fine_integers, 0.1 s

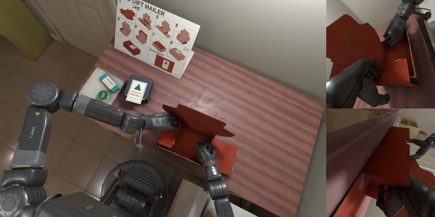R 474 -252 929, 90 -8 -42, 9 100 0, 0, tips 15 37 106, 19 50 108, 7 45 63, -10 43 56, -22 41 51. L 439 -29 971, 15 -6 -99, -51 85 -13, 67, tips 15 -11 124, 30 -103 123, 4 -83 125, -12 -83 121, -28 -85 109. Base. Camera 273 -98 1870, 26 12 -96, 44 -90 1
47402,-25171,92918,908,20062,-514,0,1523,3650,10599,1944,5029,10786,651,4484,6255,-990,4315,5593,-2170,4137,5108,43915,-2905,97119,-8177,28909,-1484,6744,1502,-1090,12425,3049,-10345,12270,391,-8321,12501,-1232,-8296,12138,-2787,-8462,10880,0,0,0

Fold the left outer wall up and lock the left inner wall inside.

47421,-25053,92552,863,19975,-539,47,2079,5979,8987,2445,2970,8930,650,4488,6252,-1000,4340,5570,-2101,4097,5102,43885,-2733,96898,-8197,28974,-1434,5760,1503,-1091,12426,2165,-8361,12488,408,-8283,12530,-1231,-8253,12202,-2782,-8466,10878,4,17,5
